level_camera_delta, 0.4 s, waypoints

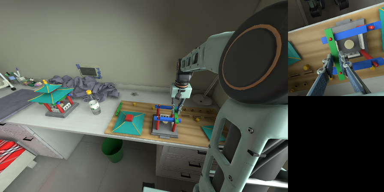R 197 428 423, 4 100 -1, -99 4 14, 17. Base. Camera 589, 0 59 80, 100 0 0

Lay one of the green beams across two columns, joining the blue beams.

R499503497501500512483 B500500500
